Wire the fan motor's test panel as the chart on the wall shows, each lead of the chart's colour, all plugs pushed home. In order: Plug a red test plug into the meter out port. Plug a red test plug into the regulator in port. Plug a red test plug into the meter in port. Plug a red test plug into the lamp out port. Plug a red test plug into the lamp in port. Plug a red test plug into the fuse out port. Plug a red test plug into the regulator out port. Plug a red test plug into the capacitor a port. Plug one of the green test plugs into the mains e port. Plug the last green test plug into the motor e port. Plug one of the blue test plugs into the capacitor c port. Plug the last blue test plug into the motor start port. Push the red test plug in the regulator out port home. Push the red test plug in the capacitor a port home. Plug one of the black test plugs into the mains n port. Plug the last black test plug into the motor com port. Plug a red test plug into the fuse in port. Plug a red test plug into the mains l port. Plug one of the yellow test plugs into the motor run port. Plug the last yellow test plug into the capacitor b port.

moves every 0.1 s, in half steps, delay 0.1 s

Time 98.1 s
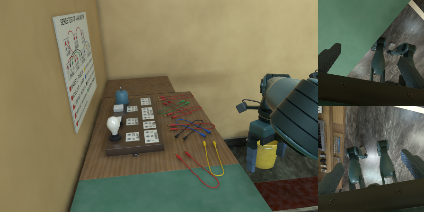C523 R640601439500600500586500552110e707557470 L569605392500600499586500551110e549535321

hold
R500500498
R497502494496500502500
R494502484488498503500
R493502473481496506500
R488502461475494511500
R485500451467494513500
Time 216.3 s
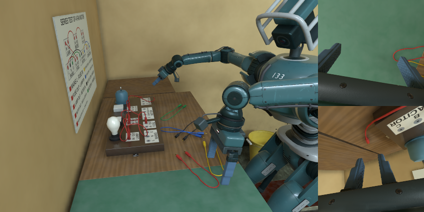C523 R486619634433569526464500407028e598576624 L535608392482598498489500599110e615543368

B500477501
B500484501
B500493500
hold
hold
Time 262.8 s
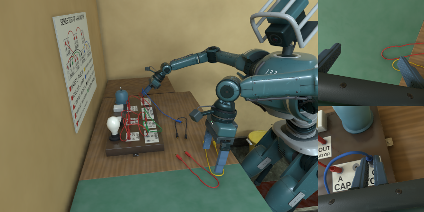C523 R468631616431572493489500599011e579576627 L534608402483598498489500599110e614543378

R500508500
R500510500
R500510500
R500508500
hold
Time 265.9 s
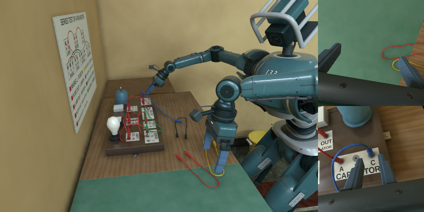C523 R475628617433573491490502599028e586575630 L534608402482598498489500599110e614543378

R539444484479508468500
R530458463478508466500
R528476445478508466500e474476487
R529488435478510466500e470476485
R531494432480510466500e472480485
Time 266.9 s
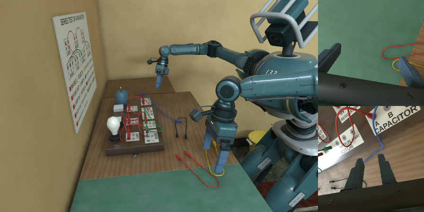C523 R493615593479593470517534592028e578567626 L534608402483598498489500599110e614543378

R529500435488510463500e465484473
R529500435490510463500
R531498432492510463500
R531504434492510461500
R529504435494510462500
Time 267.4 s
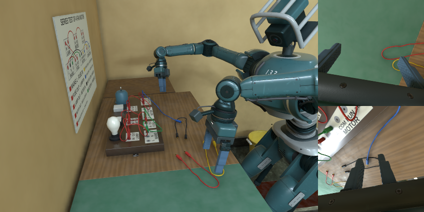C523 R501615576507592462538533587028e569564619 L534608402483598498489500599110e614543378

R529508435496510462500
R529512435496510462500e464500466
R528522439496510460500
R526532443498508462500
R522548456500508462500
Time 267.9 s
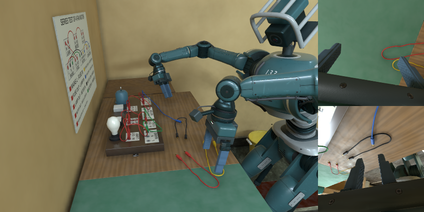C523 R509617559534583456555520581028e560565610 L534608402482598498489500599110e614543378

R515558470502506462500
R508560483503506468500
R505552489502504478500
R502530496501502488500
R500512500
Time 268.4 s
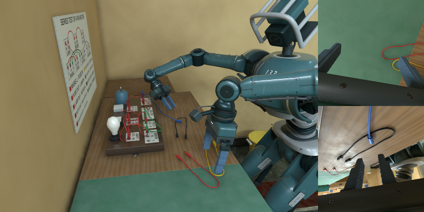C523 R513631552555570455562501578028e551574601 L534608402483598498489500599110e614543378

hold
hold
R519522488502500504500e507494511
R536542478505500508500e515502525
R538552476507502507500e517514526
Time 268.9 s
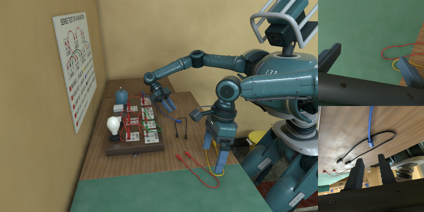C523 R514634551556570455563500578028e551575600 L534608402483598498489500599110e614543378

R526548483505502506500e510522517
R515542490
R508532495500500502500
R504518498
hold
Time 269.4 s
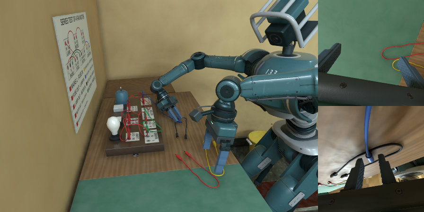C523 R520645547553573457563500578028e553579604 L534608402483598498489500599110e614542378

hold
R500504500502500500472
hold
hold
hold
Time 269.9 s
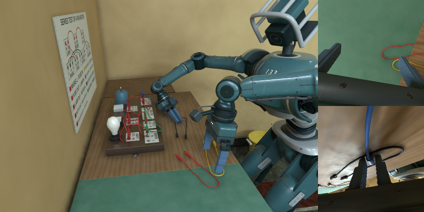C523 R520646547552574457563500578013e553579604 L534608402483598498489500599110e614542378

hold
hold
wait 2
R491476515498500504500
R483454532499498510500
R481450550502496522500
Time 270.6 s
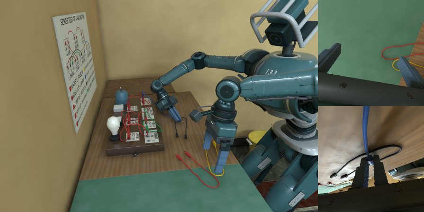C523 R519643549551575457563502578011e554578605 L534608402483598498489500599110e614542378

R486464560503496532500
R489476568504494536500e552472553
R489482571506494538500
R492484573508492537500
R492486575508492537500
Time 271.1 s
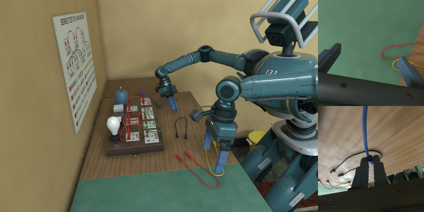C523 R516635565529588462557516581011e565572616 L534608402483598498489500599110e614543378

R492488575510492537500
R492488573510492537500
R489488571512492537500
R483488570512492535500
R471484565514490535500
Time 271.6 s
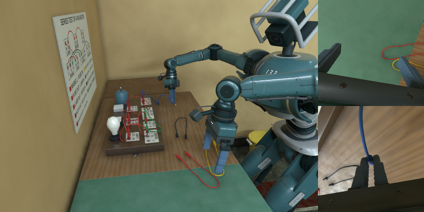C523 R513632584499596471543526586011e581572628 L534608402482598498489500599110e614543378

R459482554516490535500
R445480532516492537500
R435482511516492535500e496488496
R431484489518492534500
R433484475520492534500
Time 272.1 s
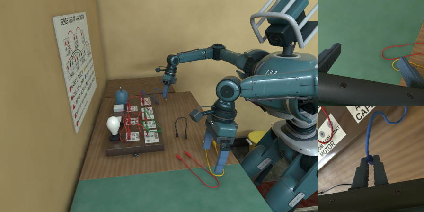C523 R500628593472594483527525593011e586573630 L534608402483598498489500599110e614543378

R436486462520492534500
R438486460520492534500
R438488460521492532500
R438490460523494532500
R437494458523494532500
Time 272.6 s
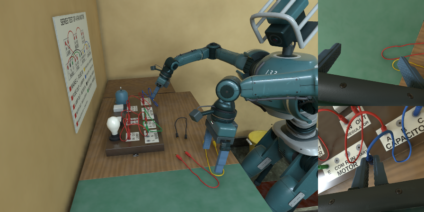C523 R483624584446584497515513598011e578570626 L534608402482598498489500599110e614543378

R442498460521494532500
R457512470519496524500e463500474
R474524483514498517500e474502481
R487520491
hold
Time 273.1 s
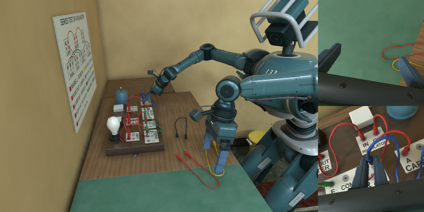C523 R472627576429570507510500600011e568569619 L534608402482598498489500599110e614542378

R500500500
hold
R500500500500500502500
R500500500
R502506502
R502514504500500502500
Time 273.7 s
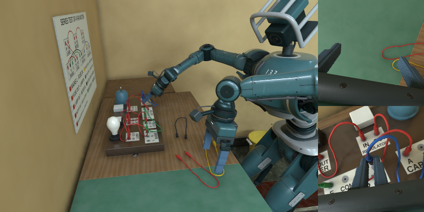C523 R472627576428569507510500600011e567570619 L534608402483598498489500599110e614542378

R502520502500500504500
R502520502
R500514500
R500506500
hold
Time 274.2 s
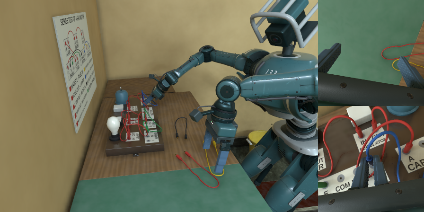C523 R472631577427568507510500600011e567572619 L534608402482598498489500599110e614542378

hold
R500502500
R502504500
R502508500
R500508500
R500510500
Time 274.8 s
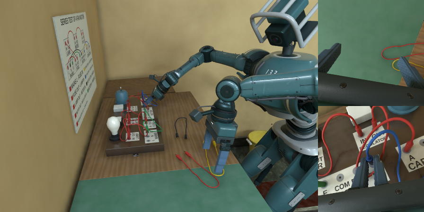C523 R473632577427568507510500600011e567572619 L534608402482598498489500599110e614542378

R500510500
hold
R500506500
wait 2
R502516500
R502526500
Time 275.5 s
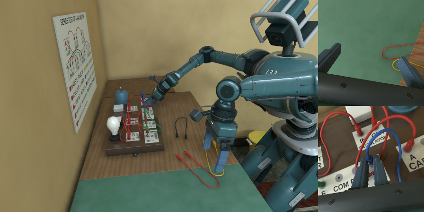C523 R472633577427568507510500600011e567573619 L534608402482598498489500599110e614542378

R502532500
R502532500
R500536500
R500536500
R502530500
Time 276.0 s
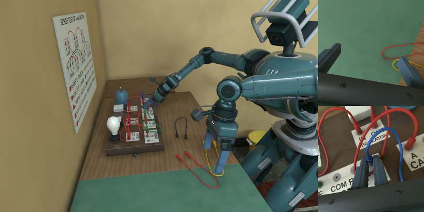C523 R472636577425566508510500599011e567575619 L535608402482598498489500599110e614542378

R502528502
R502518502
R502508500
R502502500e500486498
R502496500e500486498
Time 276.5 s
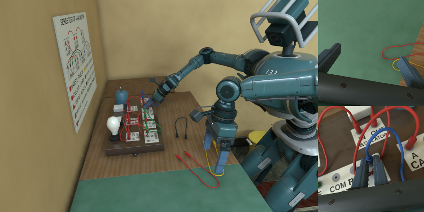C523 R472636577426567507510500600011e567575619 L534608402483598498489500599110e614543378

Re500496500
hold
hold
hold
R504496500500500500517
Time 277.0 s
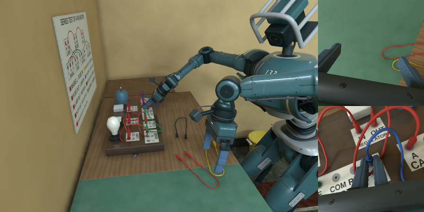C523 R472636577427568507510500600011e567574618 L534608402483598498489500599110e614543378

hold
hold
hold
hold
hold
R522478498
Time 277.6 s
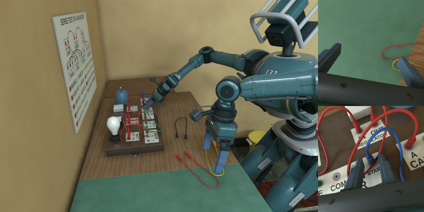C523 R473636577427568507510500600028e567574619 L534608402483598498489500599110e614543378

R546456495498500498500
R556446494488504497500
R552450495477508494500
R544454493469512491500
R537456490465512490500
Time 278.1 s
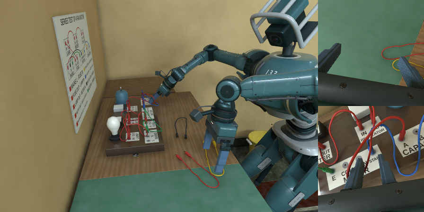C523 R483626576428570503512508599028e575572624 L534608402483598498489500599110e614543378

R530460479463514490500
R527468469465514490500e513486505
R528480457465514488500e504490502
R533484448464514486500e500496500
R540488440464512486500e498498498
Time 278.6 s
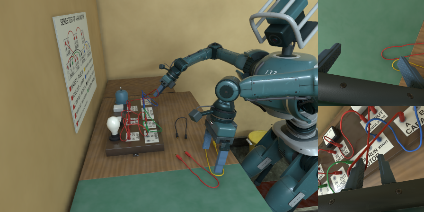C523 R490618571435575490528536589027e580570627 L534608402483598498489500599110e614543378

R547486431466510485500
R552484424466508483500
R560480415464504482500
R508490495502498502500
R505488506513492507500
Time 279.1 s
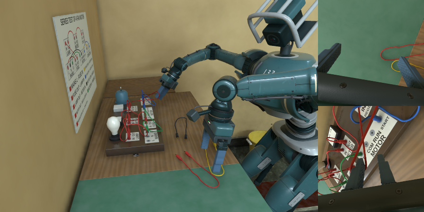C523 R493619564442579481550553568026e579570627 L533608403483599497489501599110e614542379

hold
hold
hold
hold
R516492480
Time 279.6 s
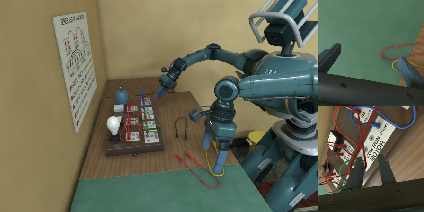C523 R492619567439578486549550572027e579571626 L534608402483598498489500599110e614542378

R514492482
R514492482498492500497
R512492485
hold
R513494487498492498500
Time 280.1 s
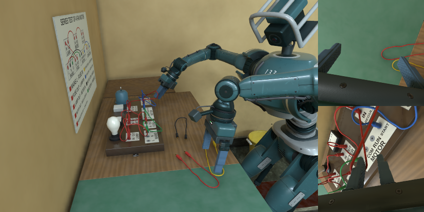C523 R491619567439578486548550572024e578571626 L534608402483598498489500599110e614542378

R511494487
R511496489
R511496489
hold
hold
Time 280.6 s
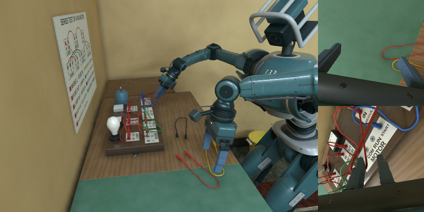C523 R491619567439578485547551572024e578571626 L534608402483598498489500599110e614542378

hold
hold
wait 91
R500496500512488497500
R490496515524482496500
R482496524529480493500
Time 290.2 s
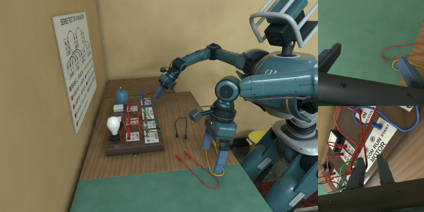C523 R490619567440579486546548575024e578571626 L534608402483598498489500599110e614542378

R477498531529480493500
R471500533529480493500e480480484
R469502535532482495500
R469500535532484497500
R471502535530484495500
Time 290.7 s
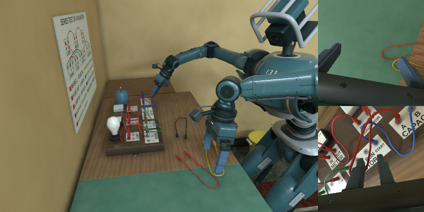C523 R484619575446584498534524591024e573567622 L534608402483598498489500599110e614543378

R471500533530482495500
R473500531528484495500
R482498520518490498500
hold
R500500502502500500500
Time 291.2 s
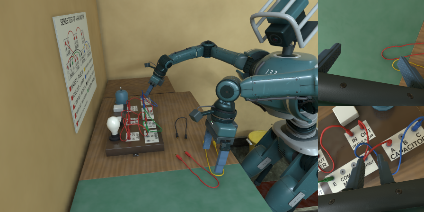C523 R477619582449585510521501598024e568565618 L534608402483598498489500599110e614542378

hold
R502496500500500500504
R514478497
R521456494
R505446489500500498500
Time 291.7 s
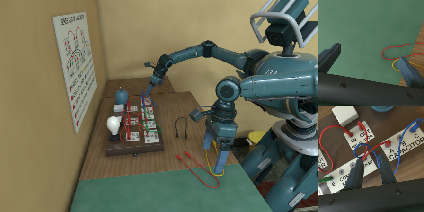C523 R478617582449585511521500598028e568565618 L534608402483598498489500599110e614542378

R478454486499500494500
R446474485497500490500
R430496487497500488500e443484440
R427520492499500490500
R433536497499500492500
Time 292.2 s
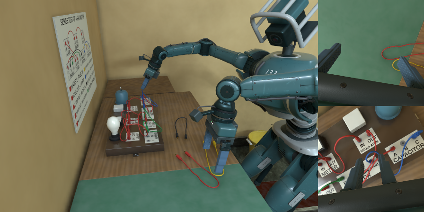C523 R471608579454588509521501598028e561561611 L534608402483598498489500599110e614542378

R448556503
R460564506
R471560507
R477546506
R486526503500500500500
